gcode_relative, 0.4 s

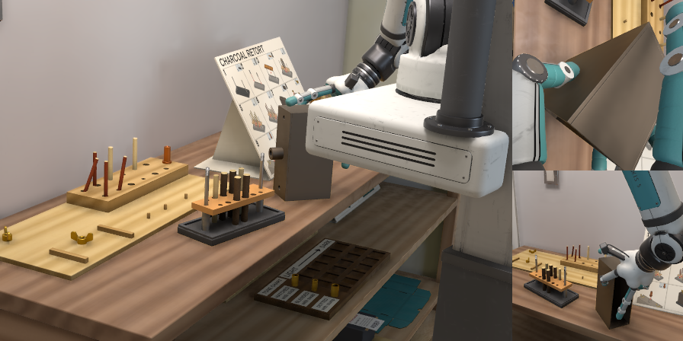R 482 -259 141, 36 61 -71, 86 -50 0, 71, tips 0 -44 146, 99 -32 141, 22 37 145, -23 36 145, -98 -32 141. Base. Camera -531 1188 580, 60 -75 -29, -77 -64 6

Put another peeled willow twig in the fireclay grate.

G91 G1 X15.3 Y23.7 Z19.9 A3.4 B6.9 C-6.5 S55.8
M100 (index) -5.2 2.0 3.2
M100 (middle) 2.0 -1.2 0.0
M100 (ring) -1.4 -1.4 0.0
